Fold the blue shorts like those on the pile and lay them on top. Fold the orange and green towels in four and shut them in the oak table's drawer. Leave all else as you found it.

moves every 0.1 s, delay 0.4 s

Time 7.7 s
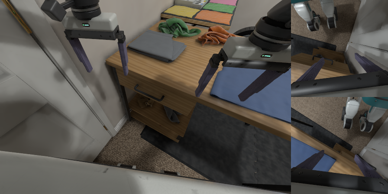C553 R560569308500600500401500512128e621512265 L465564332500600500401500512128e406483287 E507553

hold
E490498
E465492
E431484
E400476
E382472
E383472
E402477
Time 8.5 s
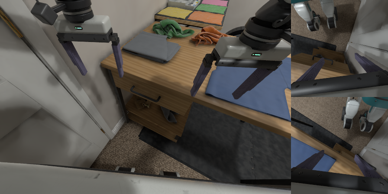C552 R551569314500600500400500500128e617512279 L453564327500600500400500500128e401483275 E500551

E435485
hold
hold
hold
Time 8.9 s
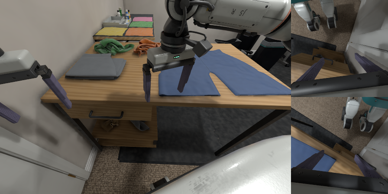C545 R507571327500600500412500453128e582514326 L415566292500600500412500453128e393485221 E472545

hold
hold
hold
hold
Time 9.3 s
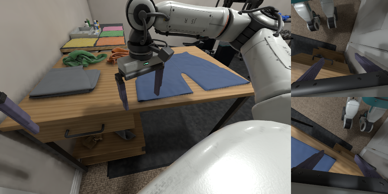C544 R497572326500600500418500443128e570515335 L409567282500600500418500443128e395486209 E466543

E486504
E459511
E425521
E398529
E384533
E389532
E412525
